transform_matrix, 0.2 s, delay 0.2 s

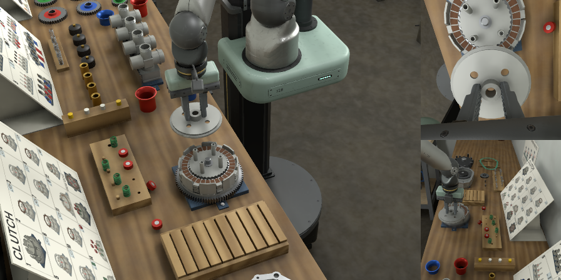R 280 -307 136, -1 0 -100, -10 -100 0, 27. Base. Camera 1284 -608 1024, -69 23 -68, 36 93 -5
matrix: 0.995 -0.096 -0.008 0.280 -0.096 -0.995 0.004 -0.307 -0.008 -0.003 -1.000 0.136; gripper: 0.027
base: 0.000 0.000 0.000

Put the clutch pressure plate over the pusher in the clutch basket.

matrix: 1.000 -0.021 0.002 0.368 -0.021 -1.000 0.005 -0.314 0.002 -0.005 -1.000 0.130; gripper: 0.000
